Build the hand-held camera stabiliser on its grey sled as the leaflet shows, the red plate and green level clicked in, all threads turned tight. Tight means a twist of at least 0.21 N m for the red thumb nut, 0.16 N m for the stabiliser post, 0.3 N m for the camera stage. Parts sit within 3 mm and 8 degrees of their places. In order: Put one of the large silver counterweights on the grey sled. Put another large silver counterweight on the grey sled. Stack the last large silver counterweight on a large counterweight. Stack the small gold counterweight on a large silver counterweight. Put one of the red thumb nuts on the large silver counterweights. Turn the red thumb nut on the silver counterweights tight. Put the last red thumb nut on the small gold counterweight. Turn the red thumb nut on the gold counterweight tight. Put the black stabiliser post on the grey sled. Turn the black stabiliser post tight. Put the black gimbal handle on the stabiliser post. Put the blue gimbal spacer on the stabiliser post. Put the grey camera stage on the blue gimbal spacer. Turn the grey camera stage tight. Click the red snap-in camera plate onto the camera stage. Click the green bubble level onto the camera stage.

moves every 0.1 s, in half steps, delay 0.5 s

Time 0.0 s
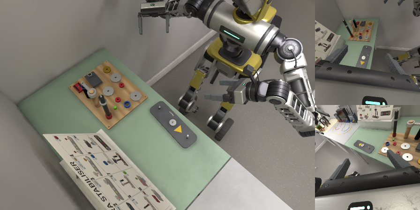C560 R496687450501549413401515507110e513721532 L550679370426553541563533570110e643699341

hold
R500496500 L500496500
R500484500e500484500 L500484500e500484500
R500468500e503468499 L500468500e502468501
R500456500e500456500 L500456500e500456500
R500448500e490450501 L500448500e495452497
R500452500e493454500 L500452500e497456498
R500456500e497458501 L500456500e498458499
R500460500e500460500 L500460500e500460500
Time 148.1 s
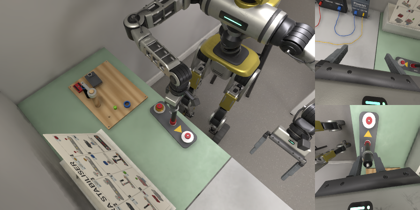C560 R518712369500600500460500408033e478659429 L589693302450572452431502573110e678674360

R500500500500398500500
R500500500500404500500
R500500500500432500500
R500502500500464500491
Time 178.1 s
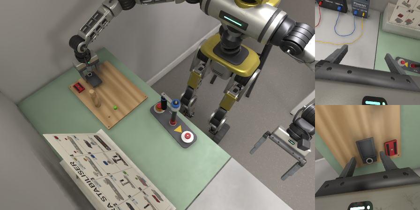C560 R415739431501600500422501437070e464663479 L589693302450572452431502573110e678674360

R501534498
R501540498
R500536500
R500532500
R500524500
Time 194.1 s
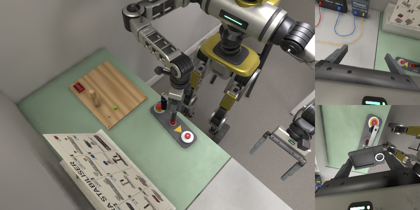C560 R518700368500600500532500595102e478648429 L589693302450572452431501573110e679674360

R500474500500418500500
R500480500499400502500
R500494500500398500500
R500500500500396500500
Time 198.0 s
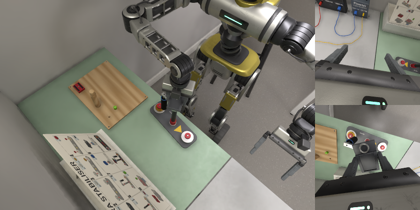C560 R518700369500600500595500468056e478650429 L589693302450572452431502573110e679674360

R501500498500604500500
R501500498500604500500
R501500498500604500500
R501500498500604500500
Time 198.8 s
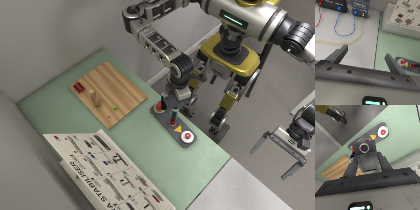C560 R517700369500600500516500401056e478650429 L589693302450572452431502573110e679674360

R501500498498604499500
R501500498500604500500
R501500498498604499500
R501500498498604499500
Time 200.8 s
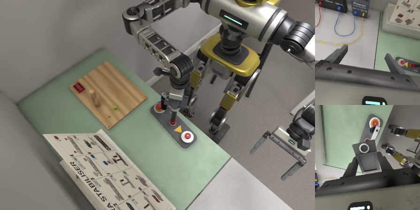C560 R518700369500600500530500595056e478652429 L589693302450572452431502573110e679673360

R500500500499500502540
R498502499499498502518
hold
R500500500
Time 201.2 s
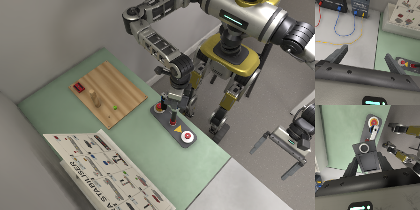C560 R518700369500600500533500595061e478652429 L589693302450572452431502573110e679673360

R502492501500478500500
R500478500500436500500
R500476500500408500500
R500486500500398500500
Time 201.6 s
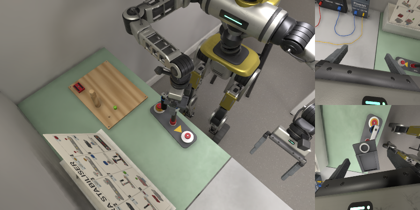C560 R518700368500600500532500595110e478651429 L589693302450572452431502573110e679673360

R500496500500396500500
R500500500500396500500
R500502500500398500500
R500500500500398500500
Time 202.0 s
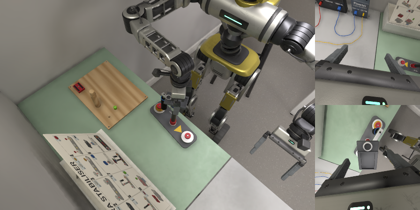C560 R518696368500600500492500600110e478650429 L589693302450572452431502573110e679673360

R500500500500396500500
R500500500500396500500
R500500500500398500500
R500500500500398500500
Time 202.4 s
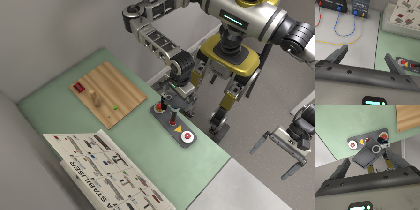C560 R518696368500600500425500566110e478649429 L589693302450572452431502573110e679673360

R500500500500396500500
R500500500500396500500
R500500500500398500500
R500500500500398500500
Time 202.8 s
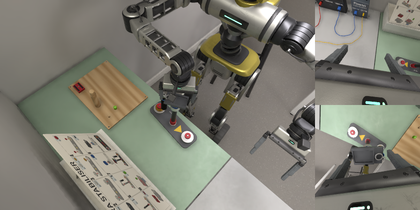C560 R518696368500600500400500494110e478649428 L589693302450572452431502573110e679673360

R500500500500396500500
R500500500500396500500
R500500500500398500500
R500500500500398500500
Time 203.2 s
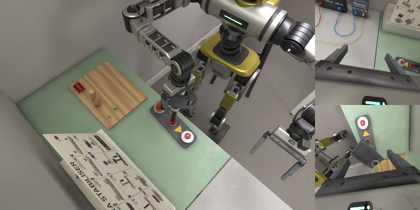C560 R518696368500600500432500426110e478649428 L589693302450572452431502573110e679673360

R500500500500396500500
R500500500500396500500
R498508499500398500500
R498520499500398500500
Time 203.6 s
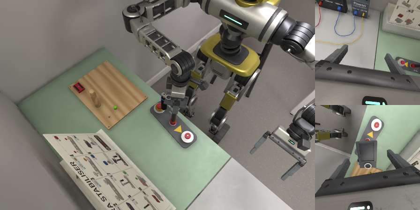C560 R518696368500600500503500400110e478649428 L589693302450572452431502573110e679673360

R500524500501416498500
R502516501501448498500
R500506500500478500500
hold
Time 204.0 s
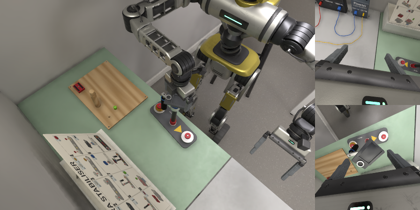C560 R518697368500600500572500431110e478649428 L589693302450572452431502573110e679673360

hold
R500500500500500500468
hold
hold
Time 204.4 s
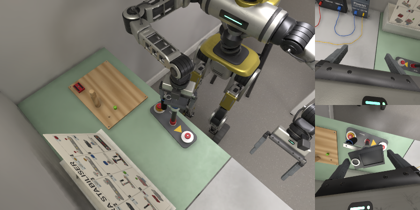C560 R518700368500600500595500467110e478651429 L589693302450572452431502573110e679673360

hold
R502500501500506500500
R502500501500542500500
R502500501500582500500
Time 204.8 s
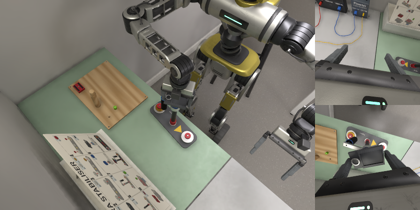C560 R518700368500600500595500468089e478651429 L589693302450572452431502573110e679673360

R502500501500600500500
R502500501500602500500
R502500501500604500500
R503500499500604500500
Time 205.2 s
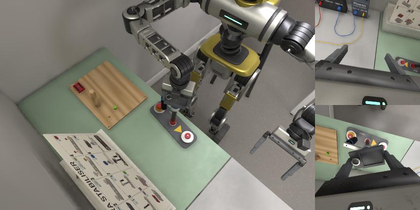C560 R518700368500600500590500456089e478651429 L589693302450572452431502573110e679673360

R503500499500604500500
R503500499500604500500
R503498499500602500500
R503498499500602500500
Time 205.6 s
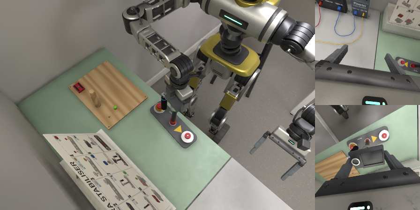C560 R517700369500600500535500406089e478651429 L589693302450572452431502573110e679673360

R503498499500604500500
R502498497500604500500
R502498497500604500500
R502498497500604500500
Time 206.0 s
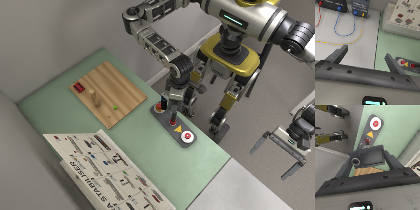C560 R517700369500600500459500409089e478652429 L589693302450572452431502573110e679673360

R502498497500604500500
R502498497500604500500
R502498497500604500500
R500498496500604500500
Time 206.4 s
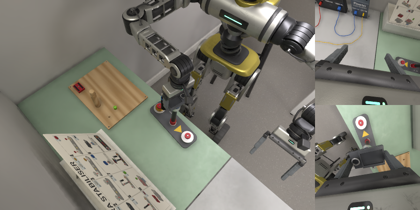C560 R517700369500600500407500463089e478653429 L589693302450572452431502573110e679673360

R499498497500604500500
R499498497500604500500
R499498497500602500500
R499498497500604500500
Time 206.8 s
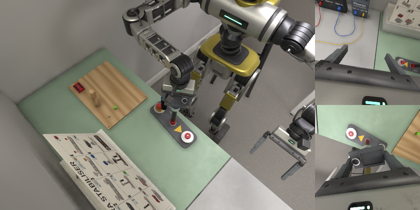C560 R518700369500600500408500539089e478653429 L589693302450572452431502573110e679673360

R499498497500604500500
R499498497500598500500
R498498499500568500500e500496500
R498498499500536500500
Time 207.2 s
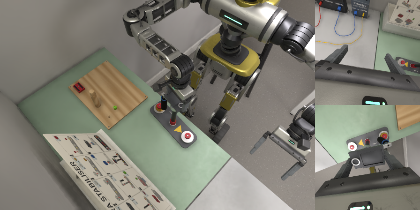C560 R518700369500600500461500592089e479654429 L589693302450572452431502573110e679673360

R498498499500514500500
hold
hold
R498498499500500500521
